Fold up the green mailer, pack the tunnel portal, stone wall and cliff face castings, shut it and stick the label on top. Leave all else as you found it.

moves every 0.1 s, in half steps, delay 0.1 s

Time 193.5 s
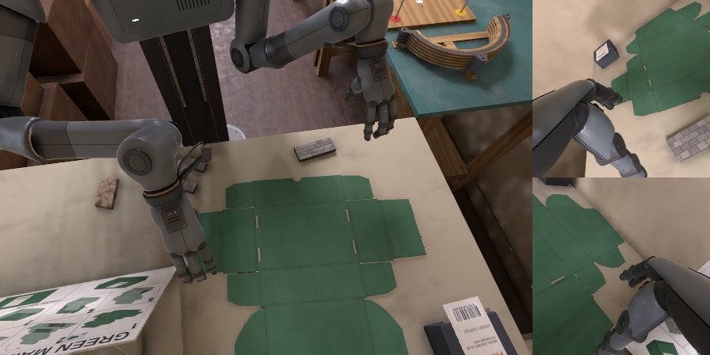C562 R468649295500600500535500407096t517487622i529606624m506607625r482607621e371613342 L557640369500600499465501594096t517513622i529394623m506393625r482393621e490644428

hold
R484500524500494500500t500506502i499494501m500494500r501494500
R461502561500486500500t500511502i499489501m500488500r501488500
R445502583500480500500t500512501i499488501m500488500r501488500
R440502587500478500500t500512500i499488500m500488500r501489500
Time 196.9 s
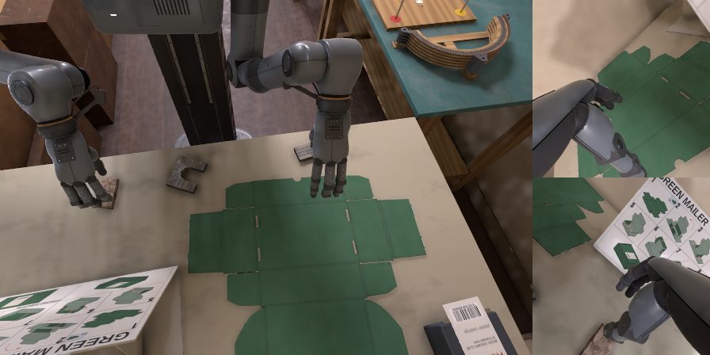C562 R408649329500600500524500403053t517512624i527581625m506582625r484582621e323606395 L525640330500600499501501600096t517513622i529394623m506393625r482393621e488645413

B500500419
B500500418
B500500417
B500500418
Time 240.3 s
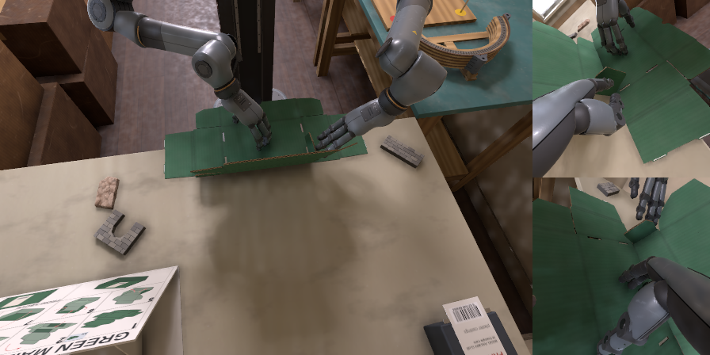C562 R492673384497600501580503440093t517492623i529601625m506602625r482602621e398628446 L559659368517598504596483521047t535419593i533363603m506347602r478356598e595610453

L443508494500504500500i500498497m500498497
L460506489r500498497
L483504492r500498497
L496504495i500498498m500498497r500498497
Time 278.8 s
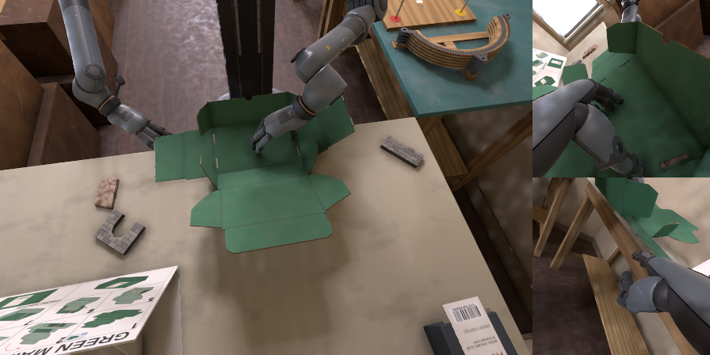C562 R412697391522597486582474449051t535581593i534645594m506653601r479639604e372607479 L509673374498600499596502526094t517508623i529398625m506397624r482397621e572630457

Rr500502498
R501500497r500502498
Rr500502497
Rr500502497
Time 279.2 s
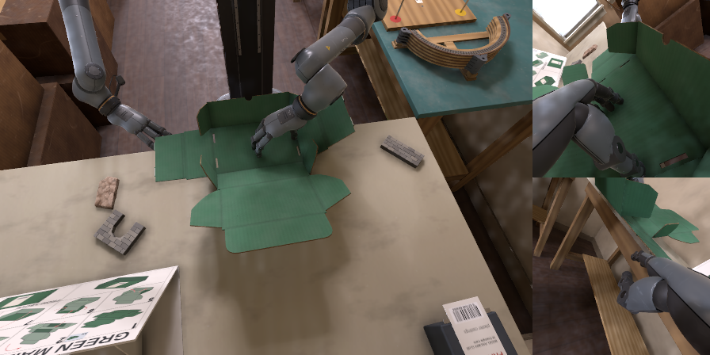C562 R412697391522597486582474449050t535581593i533643596m506653601r478642600e372607479 L509673374498600499596502526094t517508623i529398625m506397624r482397621e572630457

hold
R501498497r500502497
R502474495e488478499 L503520503
R504448489500498500500r500502497e481462497
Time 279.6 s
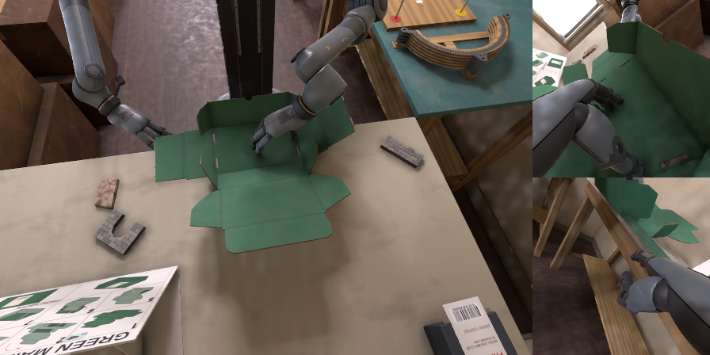C562 R412697391522597486582474449050t535581593i533643596m506653601r479641601e372607479 L509673374498600499596502526094t517508623i529398625m506397624r482397621e572630457

R508432488500494500500m500499501r500502497e481456495 L503522503
R515426485500492500500r500502498e482452493
R533432486501492502500 Lm500503502
R547446488503488503500r500502497
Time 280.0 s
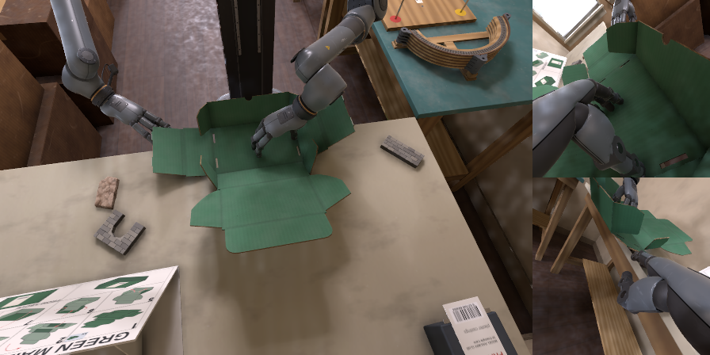C562 R414683390522597487584474452050t535581593i533643596m506652602r479638604e368597479 L508673374499600498596502526094t517508623i529398625m506397624r482397621e572630457

R556462478504480505500m500501499
R559476465503472507500
R561478460505472511500r500503498
R563474459507472516500
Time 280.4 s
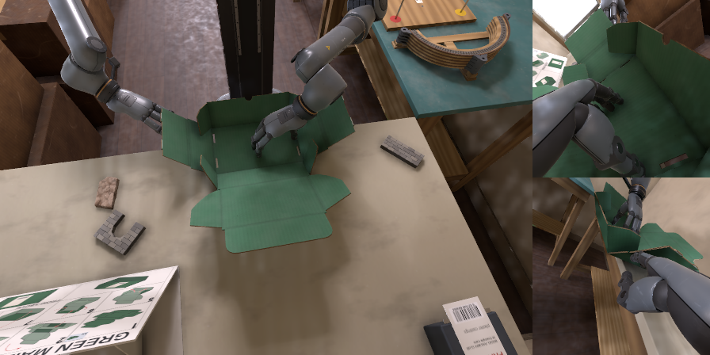C562 R425674386520598492591479465050t535581593i533641598m506653601r479637605e367593469 L508673374498600498596502526094t517508623i529398625m506397625r482397621e572630457

R564472466507474521500r500502498
R561476471504476524500i500502498r500502497 Lm500502501
R548486479502482519500r500502497
R526494491502488510500m500503497r500502497
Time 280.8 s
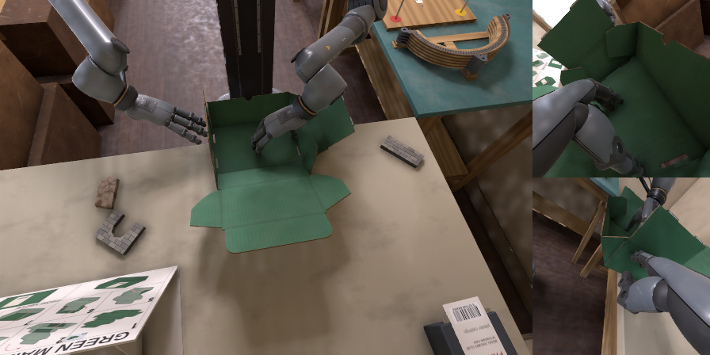C562 R438668379505600499599494484050t535581593i533642597m506652603r479641601e370594453 L508673374498600498596502526094t517508623i529398625m506397625r482397621e572630457

R482498510500492500500m500504495r500502497
R445498529499494494500m500503496
R427490547501494493500m500502497e471440548
R427480558500492496500m500502498r500502497e473426549
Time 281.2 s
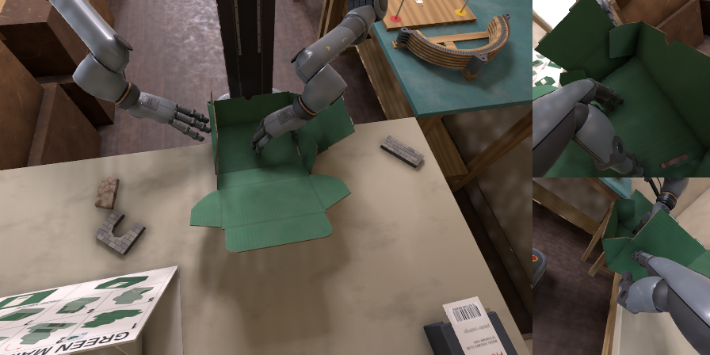C562 R435667381504600499599496490051t535581593i533643596m506653601r479639603e369591454 L508673374498600499596502526094t517508623i529398625m506397624r482397621e572630457

R444472557501492497500e480420544
R459470555m500500499e488408533 Le499502503
R471472548503496501500r500503497e497412523
R484482533m500499501r500503497
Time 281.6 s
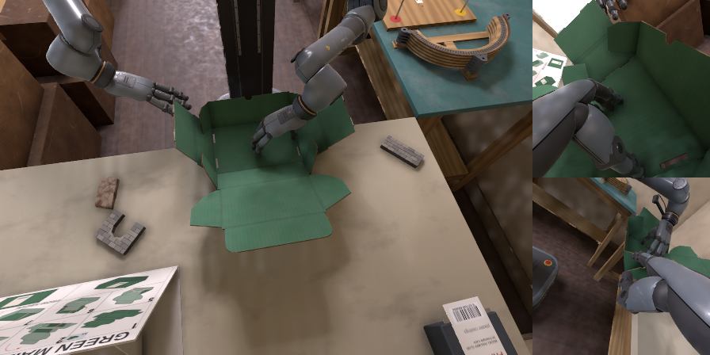C562 R422661394506600499600494494051t535581593i533643596m506654600r479638604e365573463 L508673374498600498596502526094t517508623i529398625m506397624r482397621e572630457

R493492514m500499502
Rr500502498
Rm500499501r500502497
R501502497
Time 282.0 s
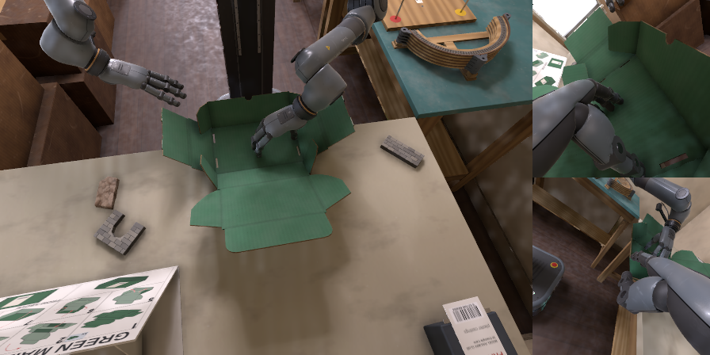C562 R420658399506600499600494496051t535581593i533643596m506653601r478641601e365566466 L508673374498600498596502526094t517508623i529398625m506397624r482397621e572630457

Rr500502497
R511496495500498500500t495472522i497478518m500464521r503470518
R541480489501494497500t482436531i497473522m500444523r504457519
R568464481502490495500i497475518m500453515r504460514 L504516500
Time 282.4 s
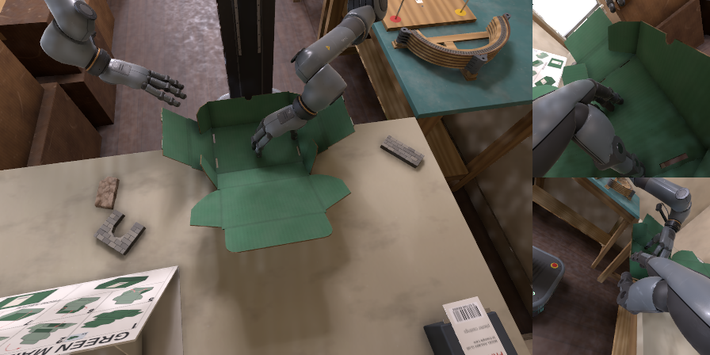C562 R421657399506600500600494496049t534576599i533638601m506644609r479635607e365566465 L508673374498600498596502526094t517508623i529398625m506397624r482397621e572630457

R582456473501488493500i498482511m500478503r502483502 L505500491505504496500
R587454464500488491500i498485508m500492501r501493500 L505492482505510496500
R587454455501488488500i499487505m500490500r501492500 L502496471503518497500t500499500m500502501
R582458449501486488500i499488503m500488500r501488500 L501504471500520500500t499503500m500499500
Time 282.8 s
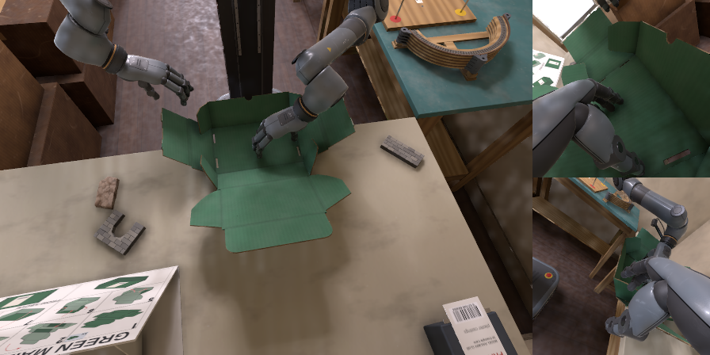C562 R438649393510599501599489505068t517518624i529609622m506597625r483596621e366571458 L509673372500600500597500523090t517505623i529398625m506399626r482397621e572629454

R571466443501486488500i499491501m500488500r501488500 L502518484500512500500t499504500m500498499
R554474435500486489500i499490500m500488500r501488500 L502524495
R535486426500486491500i499489500m500495500r500495500e546552430 L504522498t500501500
R523498413502486490500i499490500m500495500r500496500e554546428 Lm500498500
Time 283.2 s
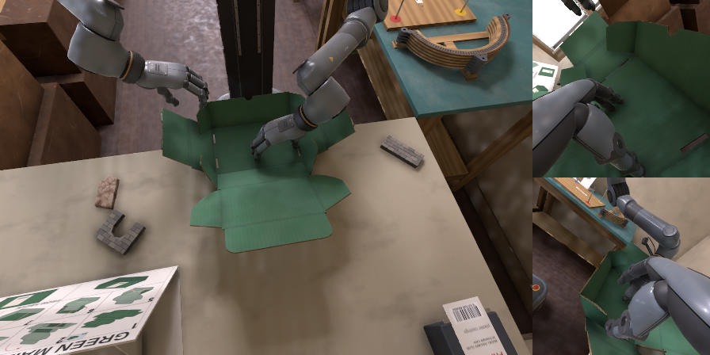C562 R454641381518598504597481516055t517517624i528594625m506582625r484581621e372589444 L509673368499600499599501513094t517508623i529398625m506399624r482397621e570626449

R518504401502488490500i499489500e563540424 Lt500501500
R516506397500488491500t500497500i499494500m500499500r500499500e573532422 Lm500497501
R512508399500488491500t500504500i500500499m500498500r500499500e581520421 L504520500
R507518405500488491500t500500499i500499500m500499500e585508426 Lt500501500
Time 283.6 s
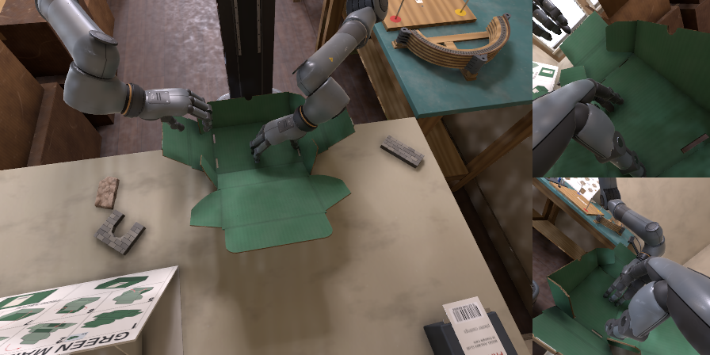C562 R459641362524597508593474526046t517517624i527581625m506578625r485578621e386598427 L509673368499600499599501513094t517509623i529398625m506399623r482397621e570626449

R494532415500490491500 Lm500497501
R483544427499490494500t500498500i500495500
R486534454498494496500 Lm500496501
R496516480 Lm500496502
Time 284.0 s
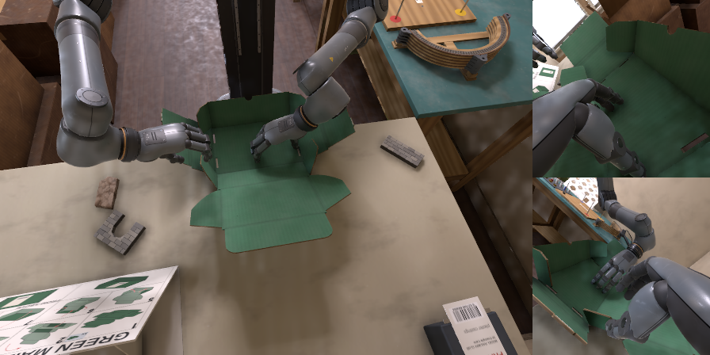C562 R459646344530595512588468534045t517517623i527579625m506577625r485577621e406598411 L509673368499600499599502513094t517509623i529398625m506398624r482397621e570625449

L504520500t500501500
hold
Lt500502499m500495501
hold
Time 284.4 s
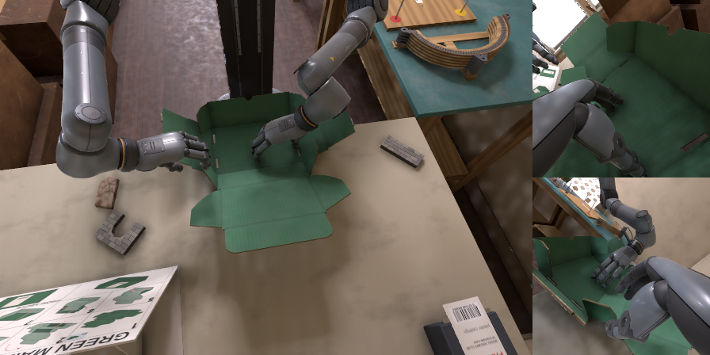C562 R458648343530595511588468535044t517516624i526577625m506577625r485577621e409598410 L509673368498600499599502513094t517509623i529398625m506398625r482397621e570625449

R498504495
R498506495
Lm500494500
hold
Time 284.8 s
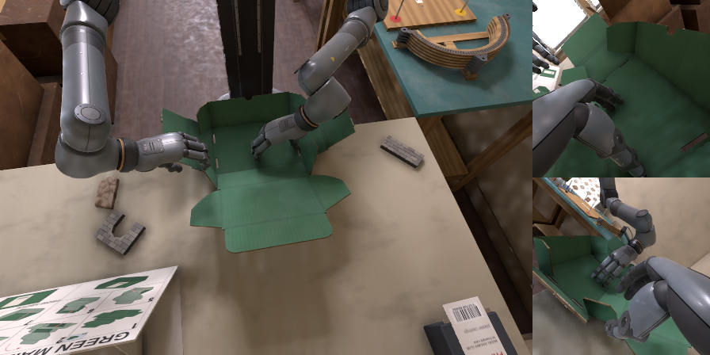C562 R458648342530595511588468535044t517516624i526577625m506577625r485577621e409598410 L509673368498600499599503513094t517509623i529398625m506398625r482397621e570625449

Lt500502500
Lm500494500
R503510497 Lt500503499
R515532500502500499500 Lm500494500
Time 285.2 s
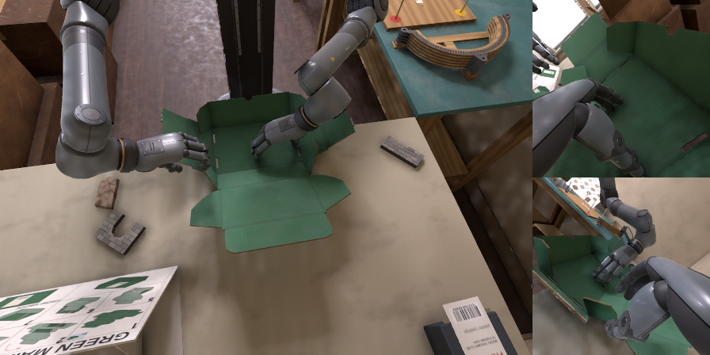C562 R458648342530595511588468535044t517516624i526577625m506577625r485577621e409598410 L509673368498600499599502513095t517509623i529398625m506397625r482397621e570625449

R526552504 Lm500494500
R529560507502498499500
R527550506 Lt500501500
R513528501
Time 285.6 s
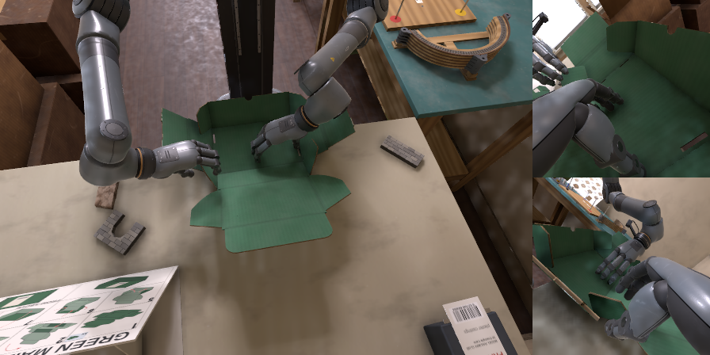C562 R464659344530594513588467535044t517516624i526577625m506577625r485577621e413601409 L509673368498600499599502513096t517510622i529398625m506396624r482397621e570626449

hold
hold
hold
R501504497
Rt500504500i500496500m500495500r500496500 Lm500496500
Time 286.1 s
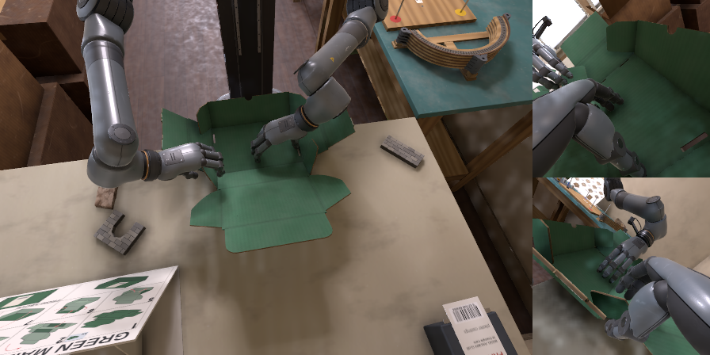C562 R464660344530594512588467535044t517516624i526577625m506577625r485577621e414602409 L509673368498600499599502513096t517510623i529398625m506396624r482397621e570625449

Rt500505500i500495500r500495500
Rt500505500i500495500m500495500r500495500
Rt500505500i500495500m500495500r500495500 Lt500501500m500496501
Rt500504500i500495500m500495500r500495500
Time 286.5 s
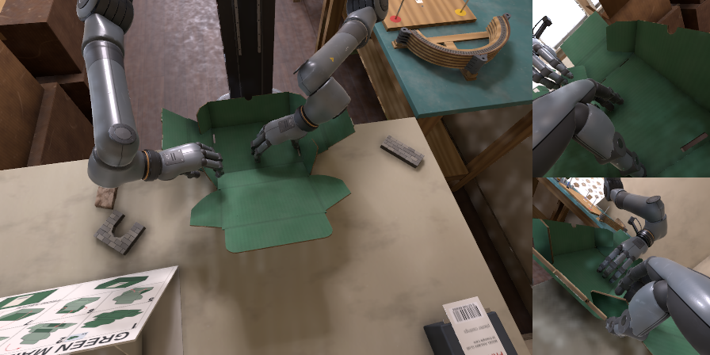C562 R465661345530594512588467535034t517521624i526572625m506571625r485572621e414602410 L509673368498600499599502513096t517510623i529398625m506396624r482397621e570625449

Rt500505500i500495500m500495500r500495500
Rt500505500i500495500m500495500r500495500
Rt500505500i500495500m500495500r500495500 Lm500496501
Rt500505500i500495500m500495500r500495500
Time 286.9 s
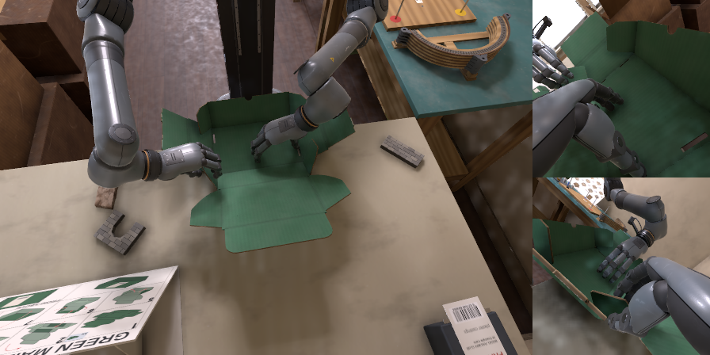C562 R465661345530594512588467535022t517527624i525566625m506565625r486566621e414602410 L509673368498600499599502513096t517509623i529398625m506397625r482397621e570625449

Rt500505500i500495500m500495500r500495500
Rt500505500i500495500m500495500r500495500 Lm500497500
Rt500505500i500495500m500495500r500495500 Lt499500500
Rt500505500i500495500m500494500r500495500
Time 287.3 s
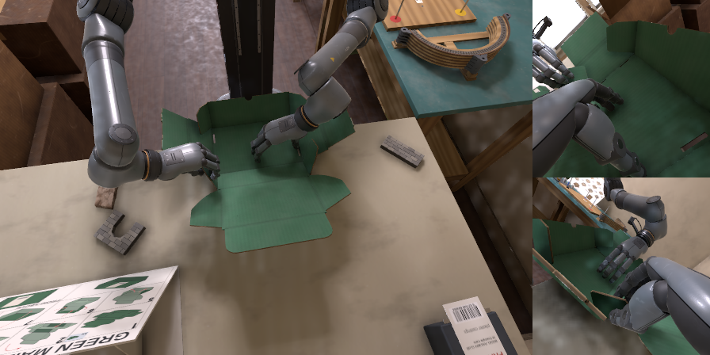C562 R465661345530594512588467535010t517533624i525559625m506558625r486559621e414602410 L509673368498600499599502513096t517510623i529398625m506396625r482397621e570625449

Rt500505500i500495500m500494500r500495500
Rt500506500i499495500r500495500 Lm500497501
Rt500503499i500499499m500499499r501494500
Rt501510496i500496498m500497498 Lt500499500
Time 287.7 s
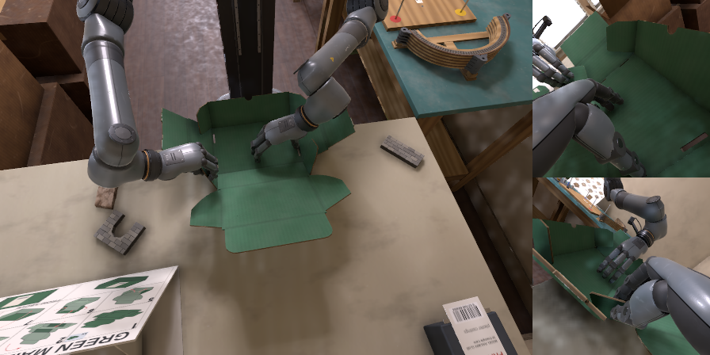C562 R465660345530594512588467535001t517537625i524554625m506554626r487554621e414602410 L509673368498600499599502513096t517510623i529398625m506396624r482397621e570625449

Rt502517493i499493496m500495496r500496498
Rt502520492i499491496m500494497r500495498 Lm500498501
Rm500494497
Rr500496498
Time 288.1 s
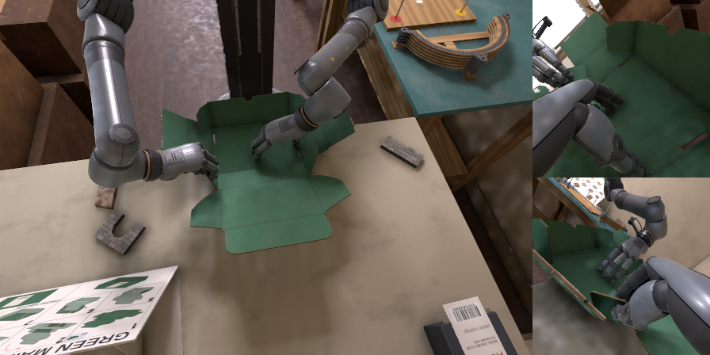C562 R465661345531594512587467536000t517539623i524553624m506553624r487553622e414603410 L509673368498600499599502513096t517510623i529398625m506396624r482397621e570625449

Rr500495498
R498502496 Lm500499501
hold
R497502499497502503500
R500498511487506510500
R505496526479510516500 Lt500498500
R507498536473512518500e410502555
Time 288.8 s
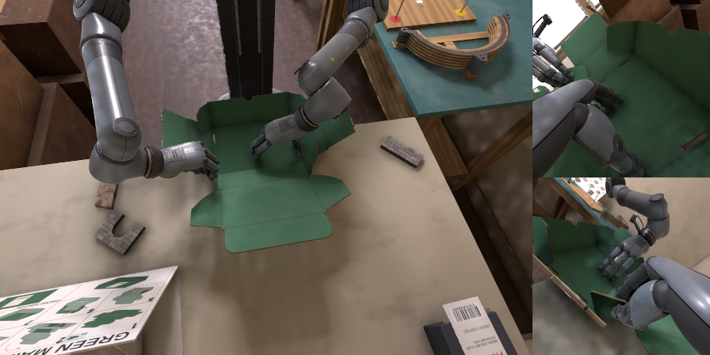C562 R465660345527596507589472536000t517539623i524553624m506553624r487553622e409604413 L509673368498600499599502513096t517510623i529398625m506396624r482397621e570625449

R508502538471514519500 Lm500500501
R509508540474518516500 Lt501497500
R507512541474520511500 Lt501496500
R505518541474522509500 Lt501495501
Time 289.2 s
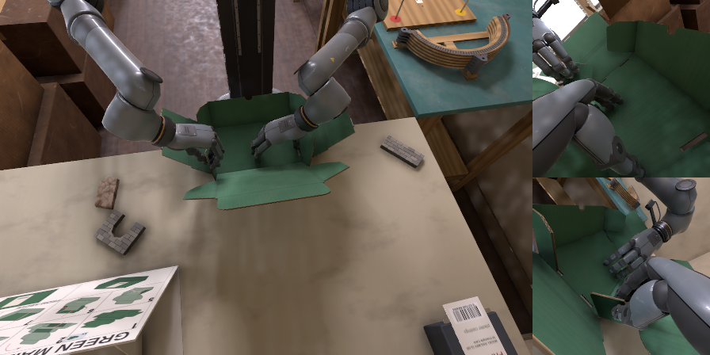C562 R467659352514598484595491529000t516538623i524553624m506553624r487552621e392604424 L509673368498600499599502513096t516509622i529398625m506396624r482397621e570625449

R503526542474520505500 Lm500502501
R499534542471512498500t504518493m500495498r500495498
R495534537474504496500 Lm500502502
R495522519492500497500 Lm500503502
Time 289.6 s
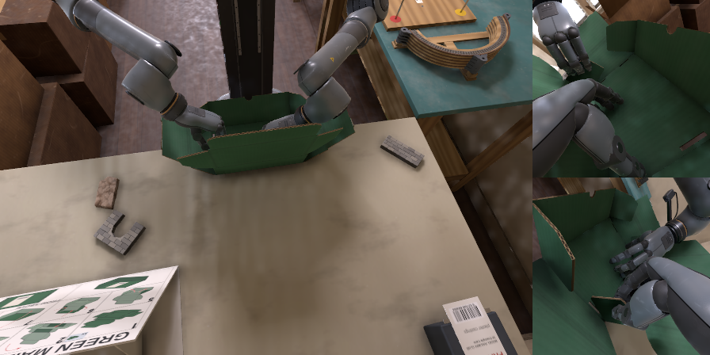C562 R467662360507591460598500518000t516538623i524553624m506553624r487552621e382603437 L509673368498600499599502513096t517509622i529398625m506395624r482397621e570625449

R499510503507500501500
R499504494514502503500t505519493 Lt502496501
R499504494513502501500
R498504495509500500500 Lm500503501
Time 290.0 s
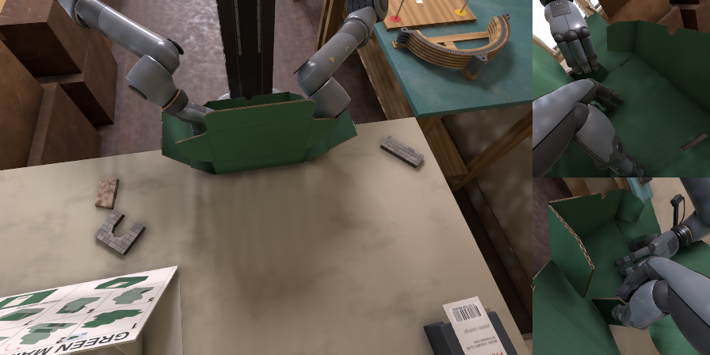C562 R467664362507591459598500518000t516538623i524553624m506553624r487552621e380603439 L509673368498600499599502513096t517509622i529398625m506396625r482397621e570625449

hold
Lm500504501
hold
hold
Rt506519493m500496499
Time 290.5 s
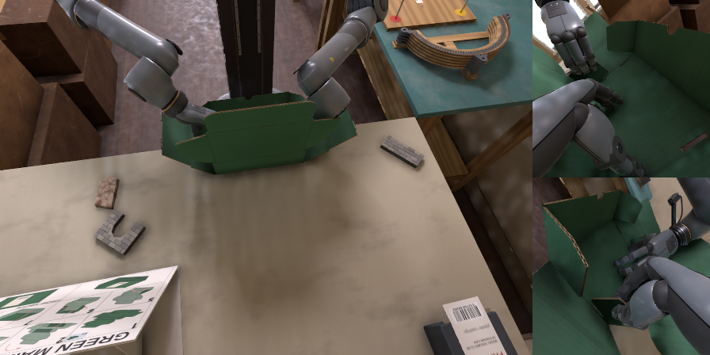C562 R467663362507592461598500518000t517538623i524553624m506553624r487552621e381603438 L509673368498600499599502513096t517509622i529398625m506396624r482397621e570625449

Lm500504502
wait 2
Lm500505502
hold
L503512503t500489503i500505500m500505501r500503500
L500486511t500484502i499510500m500510500r501509500
L496454521i499512500m500511500r501512500
L491422530i499510500m500510500r501511500
L495410537t500499499i500505500m500505500r500505500
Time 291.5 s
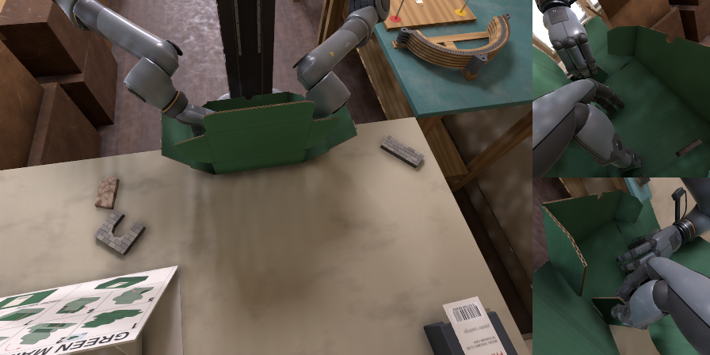C562 R467663362507592461598500518000t517539623i524553624m506553624r487552621e381603438 L509669370499600500599501513073t517495624i528408625m506405625r483406621e571626450

L508406538501496502500t500499500i500503500m500505500r500504500
L524406535500494504500t500502500i500501500m500500499
L540412533499492507500t500494500i500504500m500502500e531500526
L550432530499490507500t500499500i500501500m500503500
